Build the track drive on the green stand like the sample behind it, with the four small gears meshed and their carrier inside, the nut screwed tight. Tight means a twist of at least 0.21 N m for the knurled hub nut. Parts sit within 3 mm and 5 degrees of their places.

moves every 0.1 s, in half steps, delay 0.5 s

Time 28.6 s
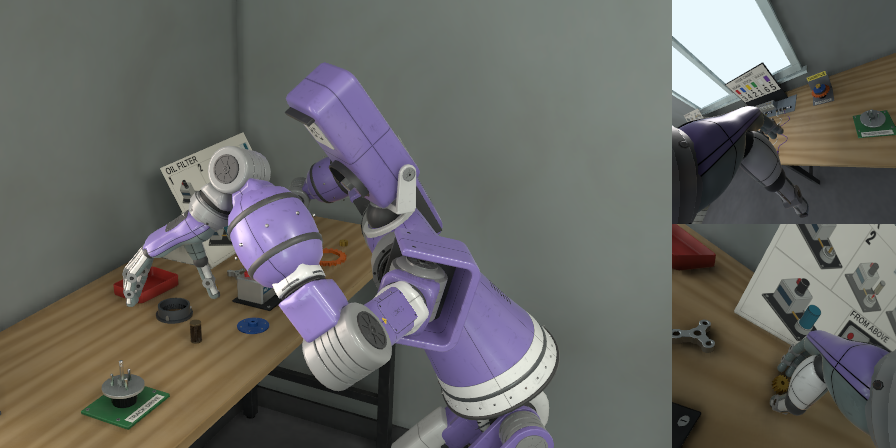C522 R454734782500600500416500554037t515521624i524573626m506573626r490540566e534651742 L443643532500600500600500507096t515512623i521394624m504394625r487393622e508645496

Rt500499500i500494500m500501500
Rt500502499i500498499m500498499
Rt501510498i499496498m500495498r500500498
Rt501514497i499496498m500493498r500500497
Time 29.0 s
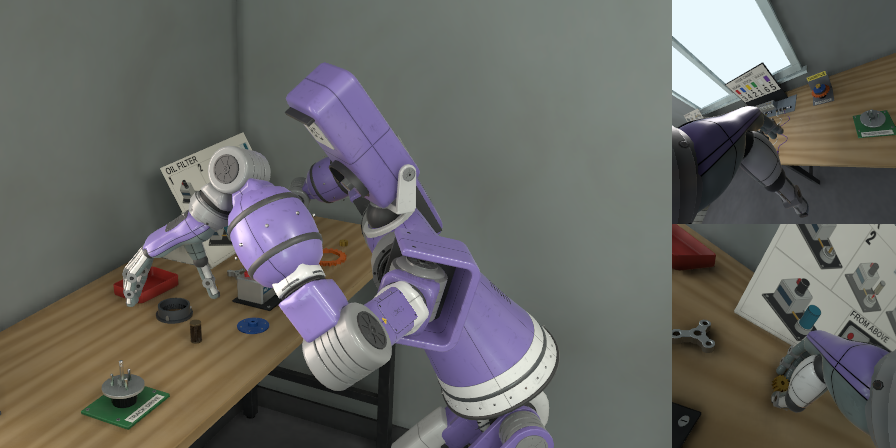C522 R454734782500600500416500554024t515526624i524566626m506566625r490540566e534651742 L443643532500600500600500507096t515512623i521394624m504394625r487393622e508645496

R500490500t501511498i499496499m500495499
R500470500t501511497i499495499m499494498r500500497
R500442500r500500497
R499414502500502500500
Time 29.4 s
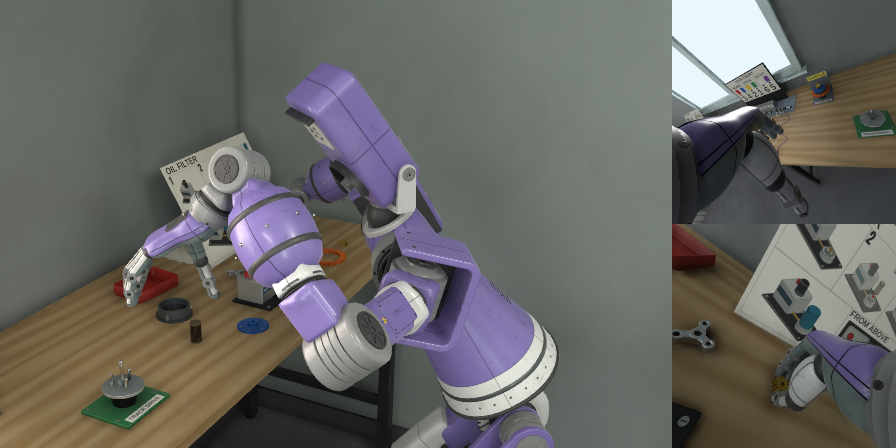C522 R454734782500600500416500554021t515526624i524561626m506563625r490540566e534651742 L443643532500600500600500507096t515512623i521394624m504394625r487393622e508645496

R498396495t501511497i499494498r500501497
R495388485498502499500e530486494
R489402462498502499500t501512497m500493497r500501497
R481422433t501514496i499493498m500492497
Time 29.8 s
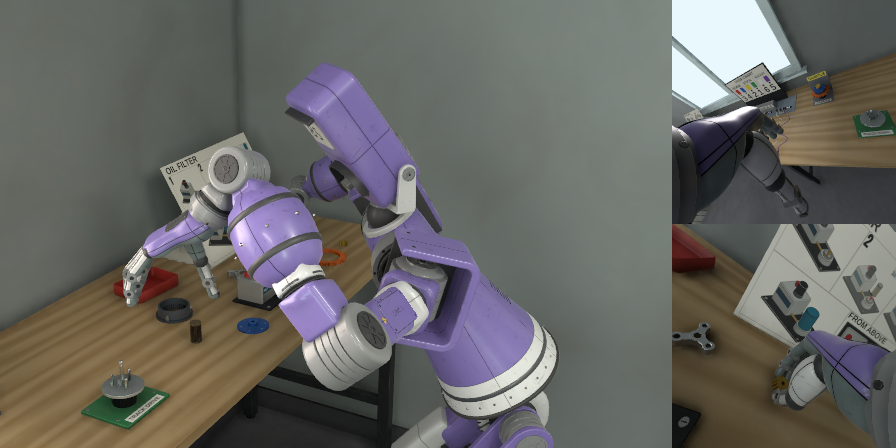C522 R454732782500600500416500554018t515529624i524561625m507563626r490540563e535651742 L443643532500600500600500507096t515512623i521394624m504394625r487393622e508645496

R474452406500502500500t501516495i499492497m500492496r500501498
R470478394
R469496390500502500500r500501499
R467502385498502499500i499493498
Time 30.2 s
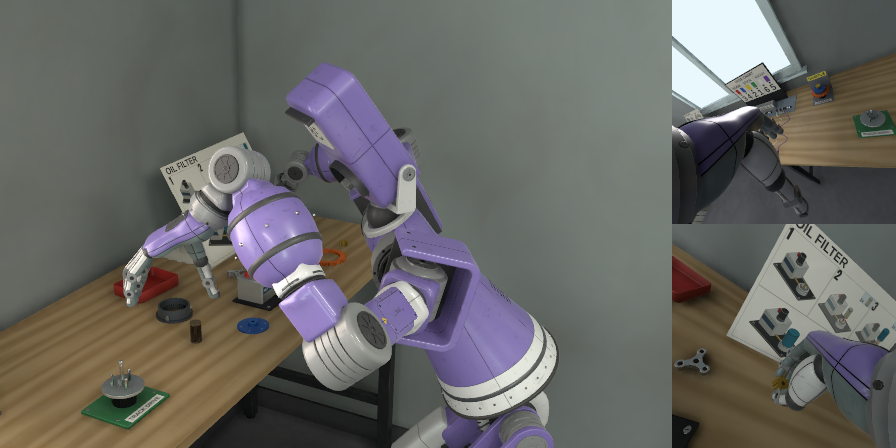C522 R453713780500600500416500555018t515529624i523561625m506562625r490541559e541647741 L443643532500600500600500507096t515512623i521394624m504394625r487393622e508645496

R467502385498502499500e465520508
R466500387e456528509
R468500387500502500500
R468500387
